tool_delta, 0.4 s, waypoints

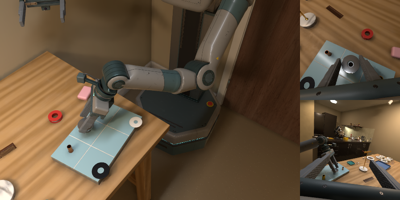R -384 548 840, 21 7 -98, -98 -3 -21, 128. L -237 787 565, -52 85 -6, -11 0 99, 58. Camera 1669, 0 76 65, 100 0 0

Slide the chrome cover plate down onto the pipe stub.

R500500500500500500500 L497500503500500500490
